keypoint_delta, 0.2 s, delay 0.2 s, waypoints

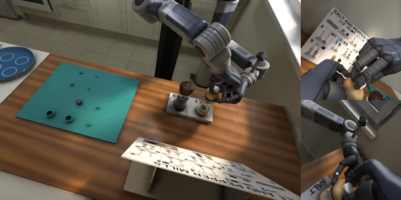R 279 429 367, 0 100 0, 99 0 10, 20, tips 15 29 125, 24 64 126, 7 63 126, -10 40 66, -21 39 60. L 285 459 367, -98 21 -1, -1 0 100, 33, tips 14 -14 124, 14 -79 125, 6 -45 63, -10 -43 56, -22 -42 51. Base. Camera 1463, 6 82 57, 100 -7 0

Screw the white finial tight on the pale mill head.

R501501500515500505483500495t501510497i499494498m500496498r500500495l500500497 L500500500500501485499501514t500470493i504530493m500500500r500500500l501501501 B500500500
